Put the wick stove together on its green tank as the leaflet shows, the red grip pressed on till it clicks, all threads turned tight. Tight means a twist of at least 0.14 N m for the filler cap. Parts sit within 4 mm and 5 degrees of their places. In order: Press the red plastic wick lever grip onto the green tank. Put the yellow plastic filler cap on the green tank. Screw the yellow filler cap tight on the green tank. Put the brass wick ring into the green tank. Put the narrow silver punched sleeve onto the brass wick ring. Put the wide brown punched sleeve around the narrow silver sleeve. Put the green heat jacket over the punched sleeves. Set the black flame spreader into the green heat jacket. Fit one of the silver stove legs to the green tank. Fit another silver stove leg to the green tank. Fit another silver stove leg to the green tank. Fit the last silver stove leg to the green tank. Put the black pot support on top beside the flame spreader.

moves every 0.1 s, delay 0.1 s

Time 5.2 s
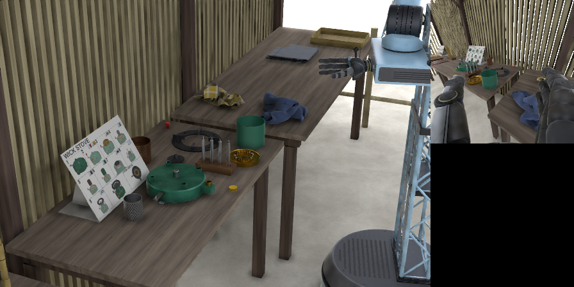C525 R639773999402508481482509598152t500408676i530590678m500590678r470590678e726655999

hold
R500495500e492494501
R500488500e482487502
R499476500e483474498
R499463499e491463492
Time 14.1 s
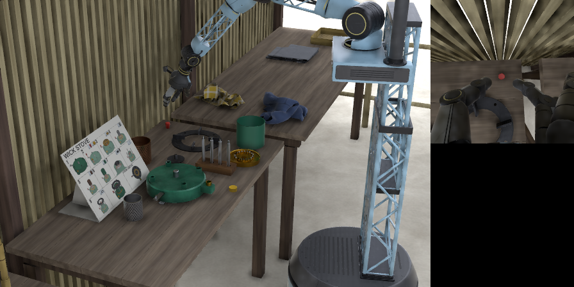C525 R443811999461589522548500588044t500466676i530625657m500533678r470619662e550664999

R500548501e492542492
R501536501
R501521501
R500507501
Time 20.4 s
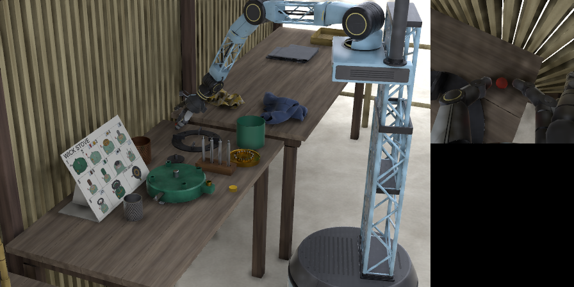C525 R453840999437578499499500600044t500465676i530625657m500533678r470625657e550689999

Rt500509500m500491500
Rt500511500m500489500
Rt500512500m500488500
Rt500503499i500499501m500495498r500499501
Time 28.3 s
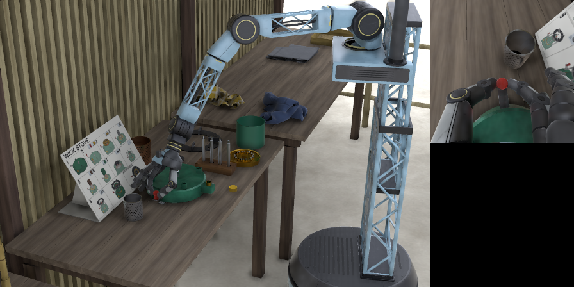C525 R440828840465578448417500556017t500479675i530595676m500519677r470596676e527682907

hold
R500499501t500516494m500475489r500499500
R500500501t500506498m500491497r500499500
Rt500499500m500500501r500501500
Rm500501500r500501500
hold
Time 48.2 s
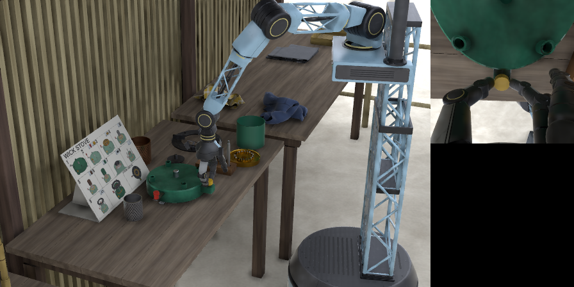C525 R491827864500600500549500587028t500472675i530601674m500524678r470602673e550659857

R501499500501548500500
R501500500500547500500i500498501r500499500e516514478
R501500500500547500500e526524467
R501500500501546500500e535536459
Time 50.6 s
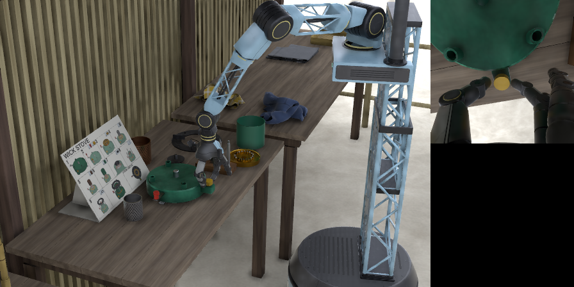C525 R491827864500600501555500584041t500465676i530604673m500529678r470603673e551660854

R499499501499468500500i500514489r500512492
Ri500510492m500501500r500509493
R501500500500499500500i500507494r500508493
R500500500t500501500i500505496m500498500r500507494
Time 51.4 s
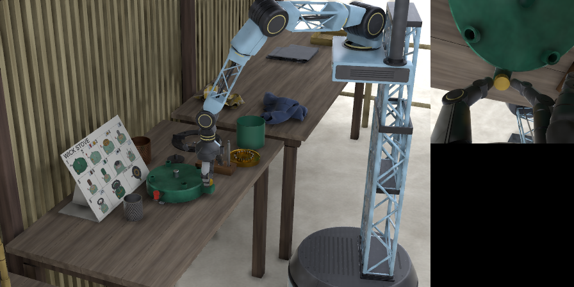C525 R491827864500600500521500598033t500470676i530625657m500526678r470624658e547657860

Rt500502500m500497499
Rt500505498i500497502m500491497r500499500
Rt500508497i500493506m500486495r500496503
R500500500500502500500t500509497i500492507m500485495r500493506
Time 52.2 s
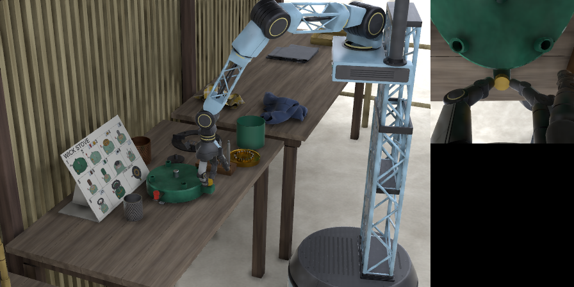C525 R491827864500600500554500584028t500472676i530613666m500524678r470610668e549658857

R501500500501548500500i500492505r500493505
R501500500500548501500i500494504r500496502e516512478
R501500501501548501500i500493504r500497502e526524466
R501499500501548500500r500502499e536537457
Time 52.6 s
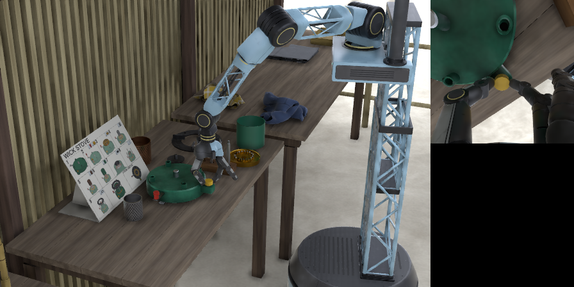C525 R491827864500600500596500529028t500472676i530606671m500524678r470605672e555663849

R500499500501542500500t500506498i500498501m500491497r500504497e536540461
R500500501500525500500t500501500i500503498m500498500r500505497e522526478
Rt500499500i500505497m500501500
R500501501500501500500t500499500r500503498
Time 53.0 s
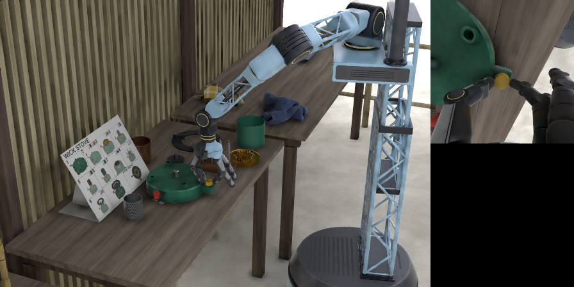C525 R492826863500600500598500480030t500472675i530603673m500525678r470603674e567676834

Rt500498500i500502499m500500499
Rm500500499
Rt500495500i500501499m500503499r500503498
Rt500494501m500504500
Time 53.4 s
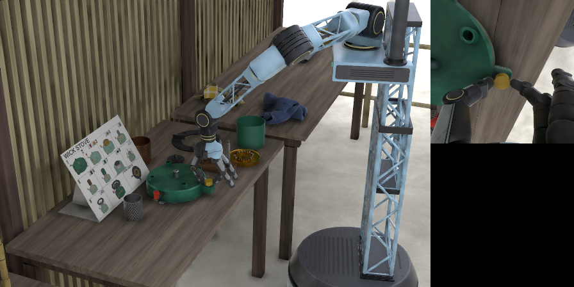C525 R491826863500600500598500480032t500471675i530606671m500526678r470602674e568676834

Rm500503500
Rt500495501i500501500
R500501501500494500500e495493505
R501502502500476500500t500496500e479476521
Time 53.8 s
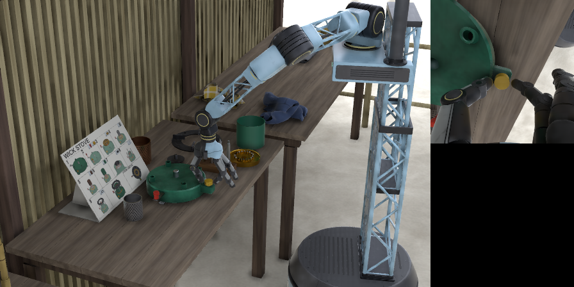C525 R492826863500600500598500481039t500468675i530607670m500530678r470603673e568676834

R501502501500460499500e464464538
R500501500500452499500e462464544
R499501499499450499500t500498501
R500501499499450499500
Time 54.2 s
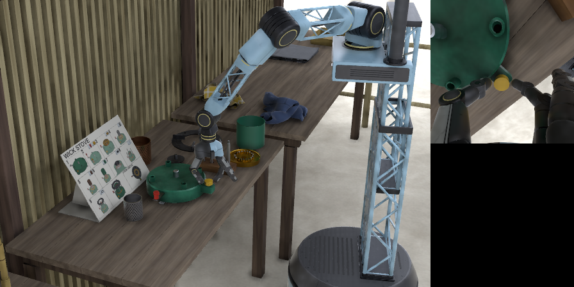C525 R491827864499600500593501536041t500465675i530607671m500530678r470603673e557664846

R500500500500451499500t500501500i500505497r500509494
R499498500500451499500t500503500i500511492r500510493
R500499500499451499500i500513490m500501500r500516488
R499500500499461500500i500510492r500511491
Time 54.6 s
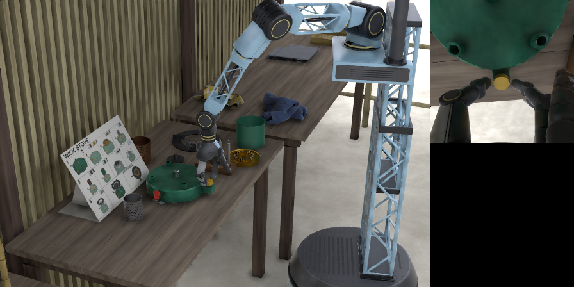C525 R491827864500600501545499589041t500465676i530614666m500530678r470608670e550659855

R499500500499481500500i500509492r500510492
R501500499500495500500i500509492
Ri500505496
Rt500503500i500505496m500497500r500512490
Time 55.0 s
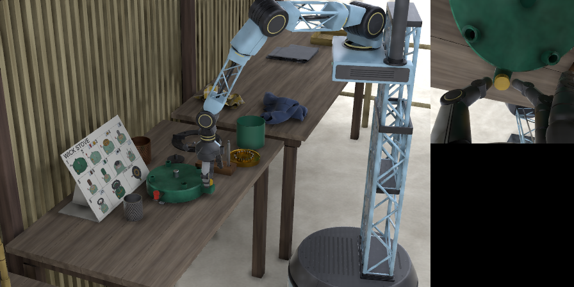C525 R491827864500600500520500598040t500467676i530620661m500530678r470613666e547657860

Rt500505500m500496500
hold
Rt500505500m500496500
Rt500501500m500496500
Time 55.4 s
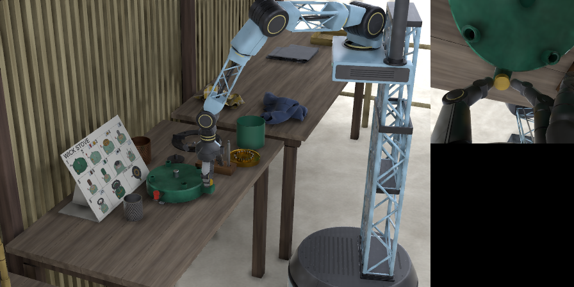C525 R491827864500600500520500598033t500471676i530623658m500527678r470623659e548657860

Rt500499500m500496500
Rt500502499m500497499r500501499
Rt500507498i500499501m500493497r500499501
Rt500511497i500494505m500488496r500494505
Ri500491507m500487496r500491507
Ri500491507r500491507
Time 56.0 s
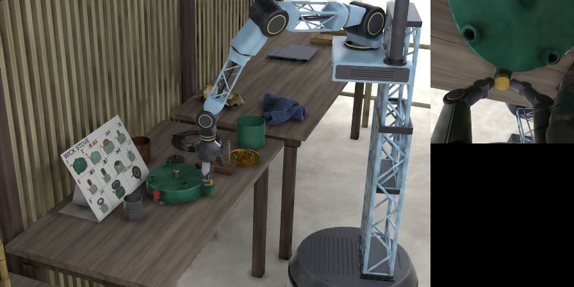C525 R491827864500600500520500598029t500472675i530620661m500525677r470620661e548657860

R500499501i500492506m500487496r500492506
Ri500492505r500492505
Ri500492505r500492505
Ri500493505r500493504
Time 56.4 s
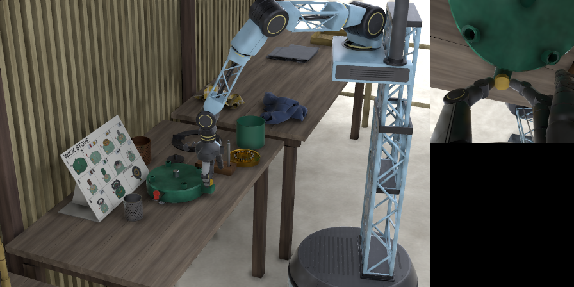C525 R491827864500600500520500598029t500473675i530609669m500524677r470609669e548657860

Ri500492505r500492504
Ri500494503r500493504
R500499501i500500499r500493503
Ri500500499r500494503
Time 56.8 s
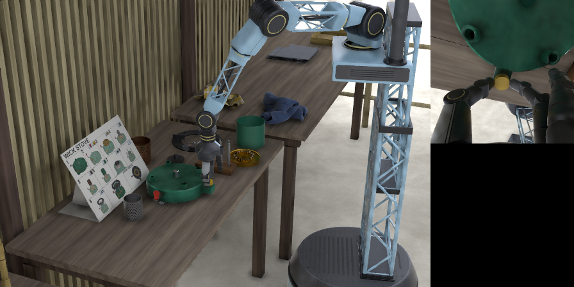C525 R491827864500600500520500598029t500472675i530601674m500524677r470601674e548657860

Ri500497501
Ri500494503r500497501
Ri500493503
R500499501500504500500
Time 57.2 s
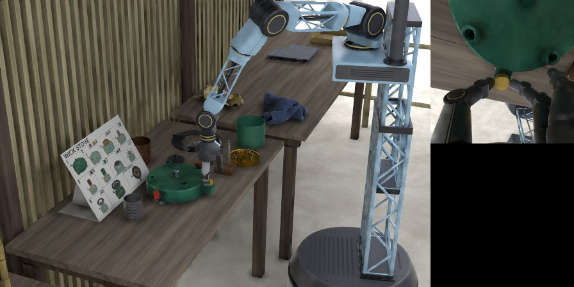C525 R491827864500600500520500598029t500472676i530598675m500524677r470595676e548657860

R500499501500521500500
R500499501500539500500
R501499501500548500500
R501499501501549500500
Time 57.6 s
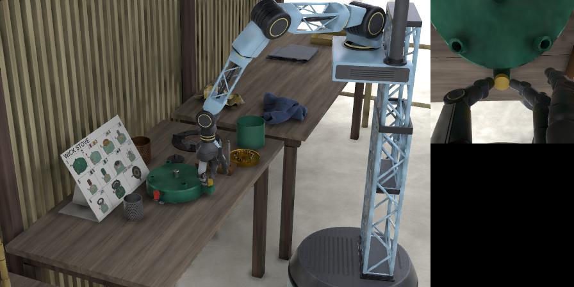C525 R491827864500600500555500584029t500472676i530595676m500524677r470595676e549659857

R501499501501549500500
R501499501501549500500e518513476
R501499501501549500500e527526465
R501499501501549501500e537537456
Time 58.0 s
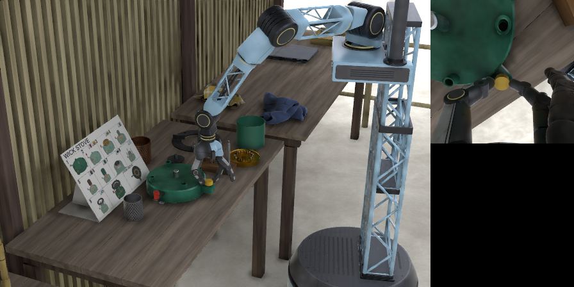C525 R491827864501600500596499527029t500472676i530595676m500524677r470595676e555663849

R500499501501541501500t500506498m500493498e537537461
R500500501500523501500t500501500m500499500
R500500501500508500500t500499500m500500499e509509492
Rt500498500m500500499
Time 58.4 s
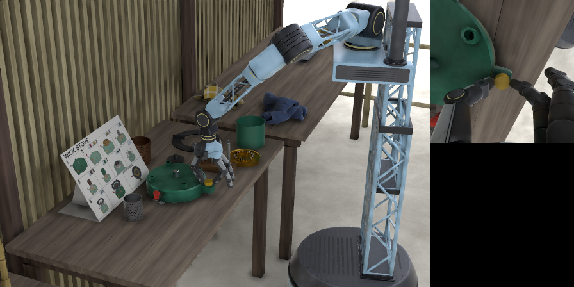C525 R491826864500600500598500481030t500472675i530595676m500526678r470595676e567675835

Rt500498500
Rt500498500m500500499
Rt500496500m500502500
Rt500495500m500503500
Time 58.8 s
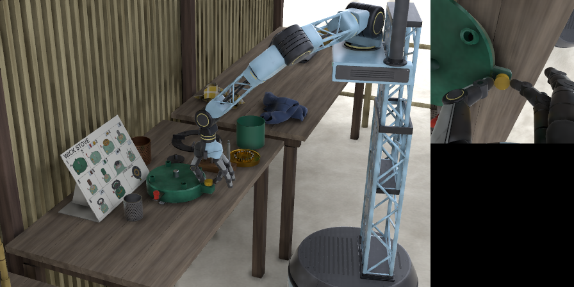C525 R492826864500600500598500480033t500471675i530595676m500527677r470595676e568676834

hold
Rt500497500m500501500
R500501501500492500500e494492506
R501501501500474500500e476476523
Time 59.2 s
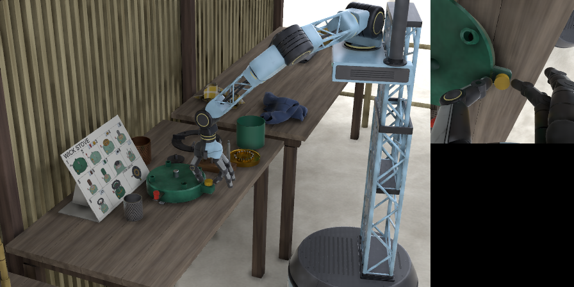C525 R492826864500600500598500481039t500466675i530595676m500529677r470595676e568676834

R501501501499459499500t500499501e464462539
R500500500499453499500e463464544
R500500499499451499500
R500500498500451499500
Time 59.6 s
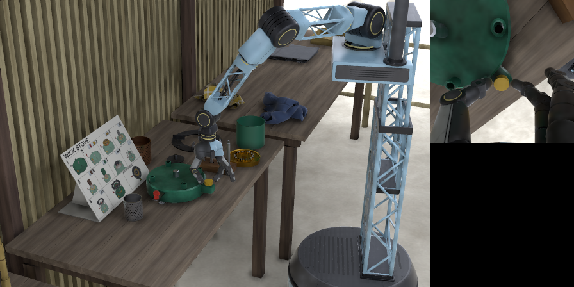C525 R491826864499600500592501538039t500466676i530595676m500529677r470595676e556663847

R500500500500452499500t500501500i500510495r500510495
R499500501499451500500t500502500i500517491m500501501r500517491
R499500501499450500500i500517491r500517491
R499499500500463500500i500516490m500501501r500516490
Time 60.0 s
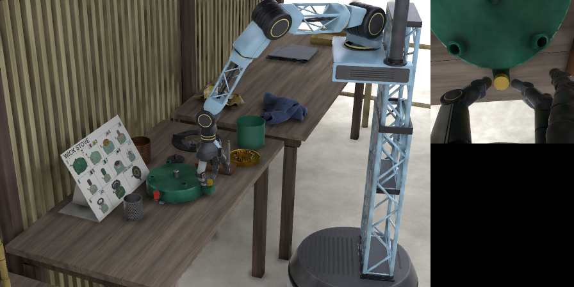C525 R491827864500600500544500590040t500466676i530606671m500529678r470606670e550659856

R500499499500483499500i500514490m500501500r500514490
R501500499i500511491r500511491
Rt500501500i500508493m500499500r500508493
Rt500504500m500496500
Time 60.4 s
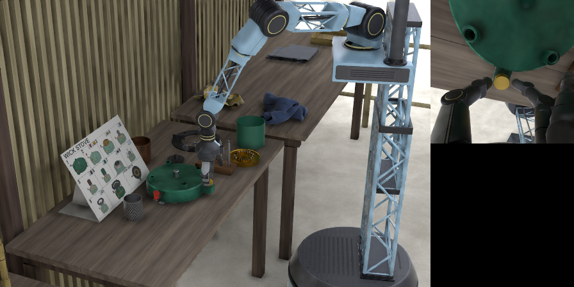C525 R491827864500600500520500598040t500467676i530622660m500530678r470622660e548657860

Rt500506500m500495500
Rm500495500
Rt500501500m500495500
Rt500502499m500499499
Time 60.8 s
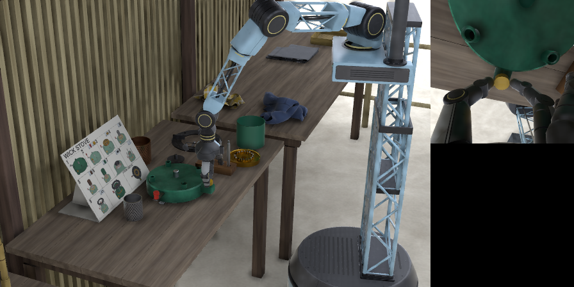C525 R491827864500600500521500598032t500471676i530625657m500526678r470625657e548657860

Rt500506498i500498502m500494498r500497502
Rt500510497i500493506m500489496r500493506
Rt500511497m500486496r500493506
R501500501500513501500i500492506r500492506
R501500501500533501500i500492506r500492506
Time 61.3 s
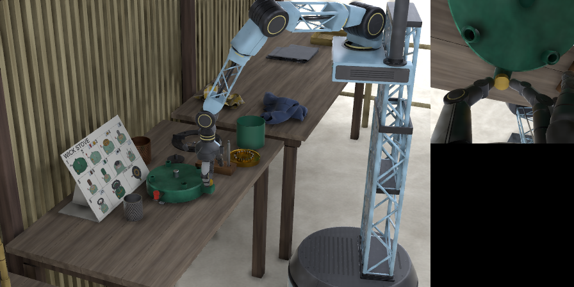C525 R491827864500600500522500597029t500472676i530619662m500524677r470619662e548657860

R501499501500546500500i500492506r500492506
R501499501501549500500i500492505r500492505
R501500500501548500500i500492505r500492505
R501500500501548500500t500511497i500492505r500492505
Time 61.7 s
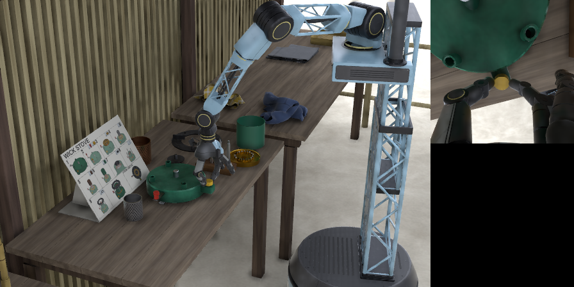C525 R491827864500600500577500564029t500472676i530609669m500524678r470609669e552660854

R501500501500548500500i500492505r500492505e522519471
R501500501501548500500i500492505r500492504e534531459
R501499500501546501500t500508498i500495503m500490497e538541457
R500500501501531501500t500503499i500501499m500496499r500501499e528532471
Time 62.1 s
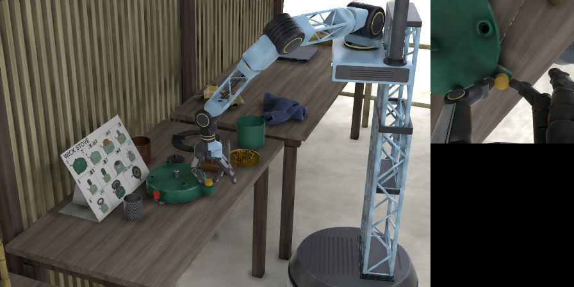C525 R492826864500600500600500499028t500472676i530600674m500524678r470599674e561668842

Rt500499500i500505497m500500499r500506497
Rt500499500m500501500
Rt500498500
Rt500498500
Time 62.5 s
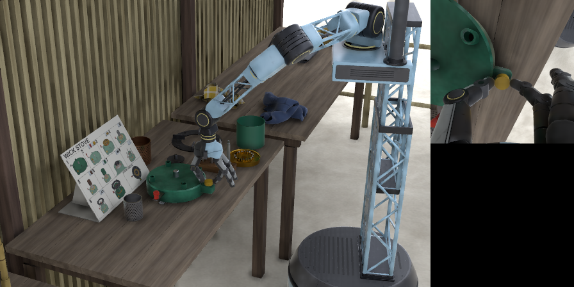C525 R492826864500600500598500480031t500472676i530604672m500526678r470604672e568676834

Rt500496500m500502499
Rt500494500m500503499
R500500500t500494500m500504499
Rt500494500m500502500
R500500500500498500500t500496501
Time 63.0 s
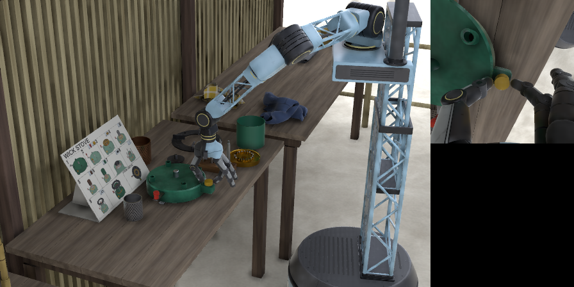C525 R492826864500600500598500481038t500468675i530604672m500529677r470604672e568676834

R501501501500483499500e485482515
R501501501499464499500e468464534
R499501500499453499500e460460546
R499501500499451499500
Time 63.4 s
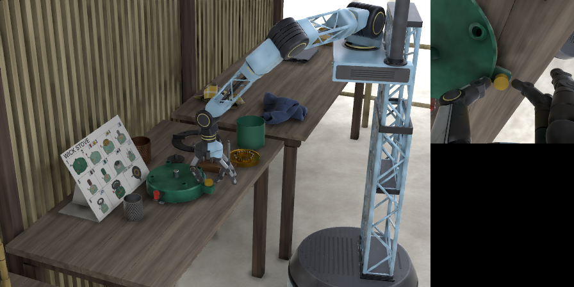C525 R492826864500600500600500506042t500464676i530604672m500530677r470604672e561669841

R500501498499451499500t500500501
R501501498500451499500t500501500i500502499r500501499
R500500500500451499500t500503500i500508495r500508495
R499499501500451499500i500514491m500501501r500514491
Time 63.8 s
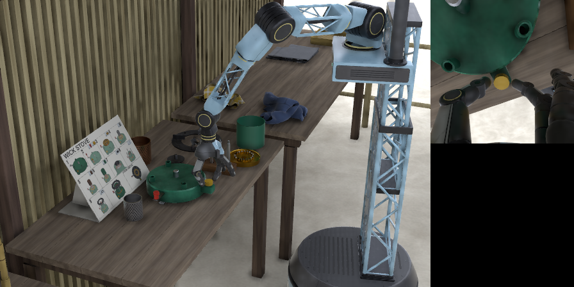C525 R491827864500600500572500570042t500464676i530605672m500530677r470604671e552660853

R499499500499456500500i500515489r500516489
R499499499499474500500i500512491r500512491
Rr500507494
R501500500i500505496r500504496
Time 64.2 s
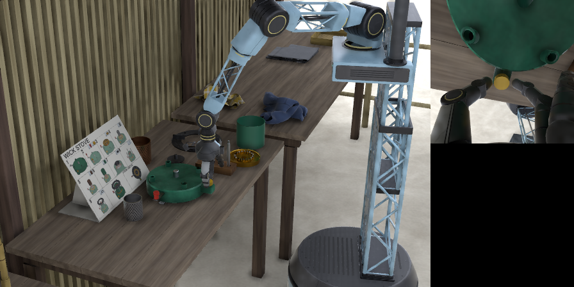C525 R491826864500600500521500598041t500467676i530619662m500531678r470620661e548657860

Rt500504500i500504496m500497500r500503497
Rt500506500i500503497m500495500
Rm500495500
Rt500506500m500495500
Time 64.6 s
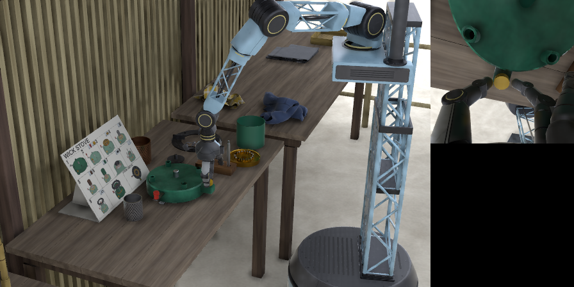C525 R491827864500600500521500598036t500469676i530623658m500529678r470624657e548657860

Rt500501500m500495500
Rt500502499m500498499
Rt500506498i500498502m500493498r500498502
Rt500510497i500493506m500488496r500494505
Rt500512496m500486495r500493506
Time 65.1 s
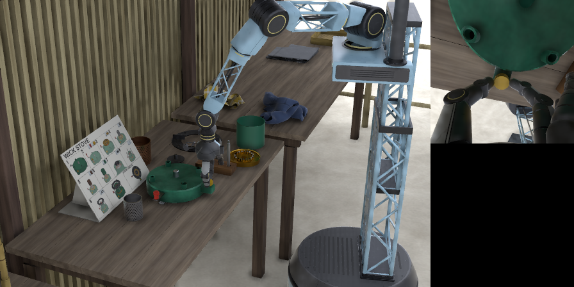C525 R491827864500600500521500598030t500471676i530624657m500525678r470624657e548657860

Ri500492506m500486495r500492506
Ri500492506m500486495r500492506
Ri500492506r500492506
Ri500492505r500492505
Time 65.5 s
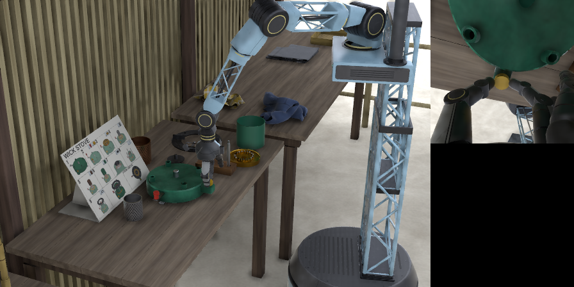C525 R491827864500600500521500598028t500472676i530615664m500524678r470616664e548657860

R500500501500506500500i500492505r500492505
R500500501500525500500i500492505r500492505
R501499501500543500500i500492505r500492505
R501499501501550500500i500492505r500492505
